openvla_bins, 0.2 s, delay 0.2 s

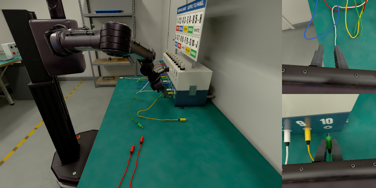R 158 9 822, 59 72 37, 1 46 -89, 11. L -75 -281 1221, 56 80 21, -32 44 -84, 23. Base. Camera 449, -2 -89 -46

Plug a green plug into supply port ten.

134 128 128 128 128 128 1 128 128 128 128 128 128 54 128 128 128
